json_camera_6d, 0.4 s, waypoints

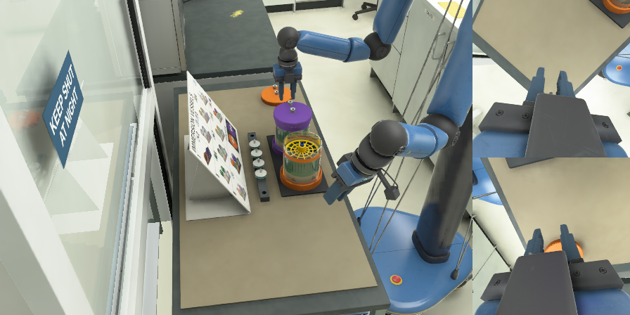R 184 -225 1688, 5 76 64, -99 10 -4, 32. L 238 93 1128, -35 60 72, 80 -21 56, 25. Base. Camera 1026, -5 -77 -64
{"right": {"position": [0.184, -0.225, 1.688], "rotation": [0.095, 0.637, -0.765, -0.994, 0.100, -0.040], "gripper": 0.032}, "left": {"position": [0.238, 0.093, 1.128], "rotation": [-0.486, -0.773, 0.407, 0.800, -0.206, 0.564], "gripper": 0.025}, "base": [0.000, 0.000, 0.000]}

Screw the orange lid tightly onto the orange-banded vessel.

{"right": {"position": [0.163, -0.279, 1.783], "rotation": [0.512, 0.530, -0.676, -0.857, 0.362, -0.366], "gripper": 0.032}, "left": {"position": [0.238, 0.093, 1.128], "rotation": [-0.486, -0.773, 0.407, 0.800, -0.206, 0.564], "gripper": 0.025}, "base": [0.000, 0.000, 0.000]}
